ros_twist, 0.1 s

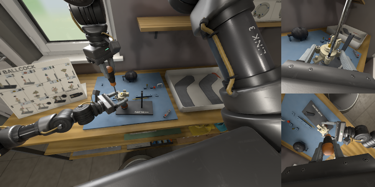R 475 15 1150, -1 -1 -100, -70 71 0, 28. L 488 -9 966, 46 -86 -22, -88 -47 0, 72. Base. Head -16 50. Camera 124 -21 1398, 62 -18 -76, -28 -96 0

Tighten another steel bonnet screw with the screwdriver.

right_twist: {linear: {x: 0.000, y: 0.000, z: 0.000}, angular: {x: 0.00, y: 0.00, z: 0.00}}
right_gripper: {position: 0.000}
left_twist: {linear: {x: 0.000, y: 0.000, z: 0.000}, angular: {x: 0.00, y: 0.00, z: 0.00}}
left_gripper: {position: 0.062}
cmd_vel: {linear: {x: 0.000, y: 0.000}, angular: {z: 0.00}}
head: {pan: 0.00, tilt: 0.00}
